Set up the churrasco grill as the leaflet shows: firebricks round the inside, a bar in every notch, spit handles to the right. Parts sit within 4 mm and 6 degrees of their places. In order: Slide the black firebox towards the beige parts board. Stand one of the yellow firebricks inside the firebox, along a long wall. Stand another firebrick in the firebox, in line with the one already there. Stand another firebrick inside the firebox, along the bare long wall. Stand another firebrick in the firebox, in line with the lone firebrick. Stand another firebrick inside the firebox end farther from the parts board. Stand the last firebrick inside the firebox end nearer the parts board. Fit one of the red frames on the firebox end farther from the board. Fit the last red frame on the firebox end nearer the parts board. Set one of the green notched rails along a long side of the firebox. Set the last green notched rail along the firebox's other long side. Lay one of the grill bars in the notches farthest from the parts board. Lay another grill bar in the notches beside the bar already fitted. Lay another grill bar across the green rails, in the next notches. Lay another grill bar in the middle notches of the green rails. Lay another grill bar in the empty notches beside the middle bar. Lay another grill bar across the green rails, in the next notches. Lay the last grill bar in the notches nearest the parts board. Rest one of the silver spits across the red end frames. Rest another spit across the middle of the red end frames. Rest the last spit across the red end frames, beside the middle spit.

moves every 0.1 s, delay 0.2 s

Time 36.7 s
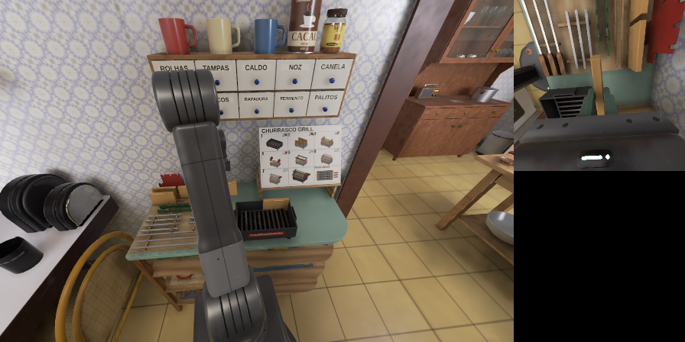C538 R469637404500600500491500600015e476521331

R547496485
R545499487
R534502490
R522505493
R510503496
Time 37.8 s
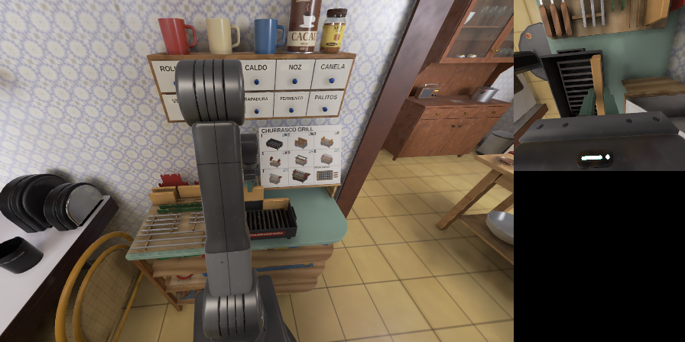C538 R495637397500600500491500600015e486518327

R499499499
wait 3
R500503499
R499509499
R499513499
R500514499500500500500
R500518499
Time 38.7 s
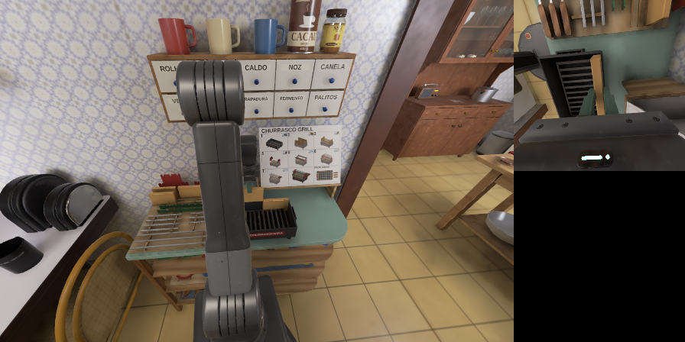C538 R495641397500600500491500600015e486519330

R500521500
R500521500
R500520500
R500519499
R500517499
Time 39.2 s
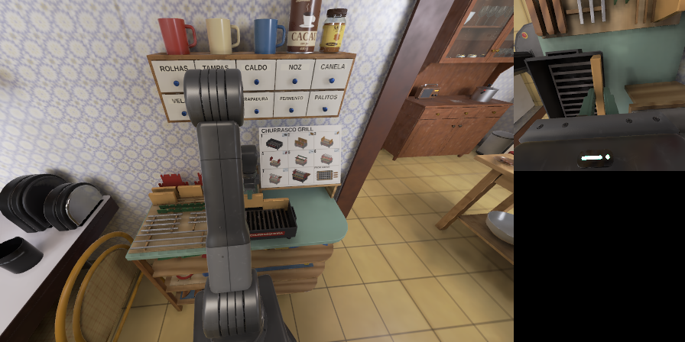C538 R495652397500600500491500600015e485524339

R500513499
R500508499
hold
hold
R500500499500500500514
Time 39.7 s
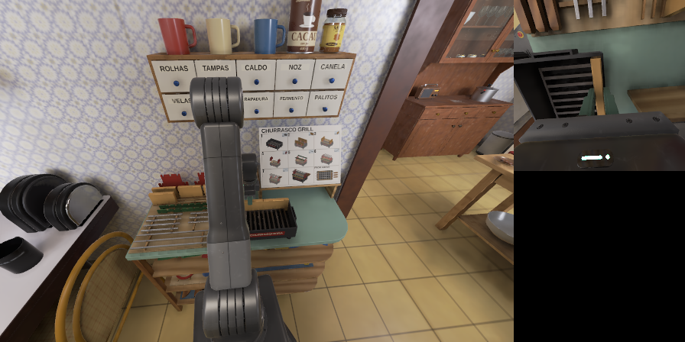C538 R495660397500600500491500600015e484527343

R500500499500500500511
hold
hold
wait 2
R499498498
R499489498
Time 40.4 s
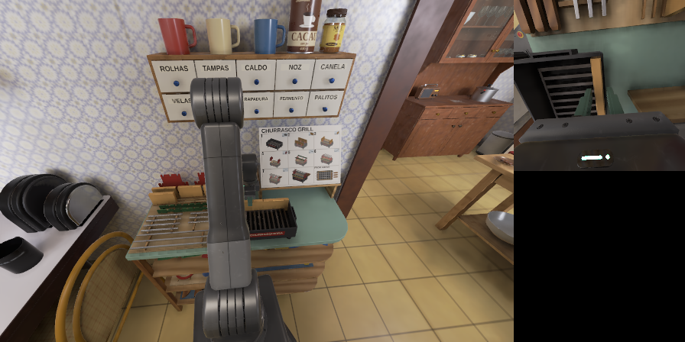C538 R495660397500600500491500600026e484527344

R496479499500500500506
R483475502
R469477504
R457482506
R450487507
